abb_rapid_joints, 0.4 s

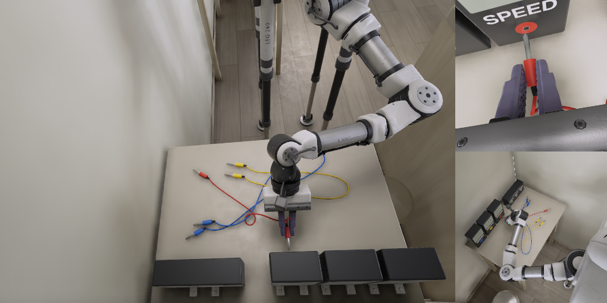R joints -35 71 89 113 146 86 -73, 800 -180 70, 65 -2 -76, -3 -100 0, 12. Torso joints 688. Base. Camera 949 -243 782, -49 -10 -87, 4 99 -14
MoveAbsJ [-34.8,71.3,89.4,112.7,145.9,86.2,-73.4], vmax, fine, tool0;
g_MoveTo 12.5;
Set_torso [687.6];
Set_base [0.0,0.0,0.0];

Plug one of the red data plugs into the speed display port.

MoveAbsJ [-34.5,70.9,90.2,111.7,146.5,85.6,-73.3], vmax, fine, tool0;
g_MoveTo 0.0;
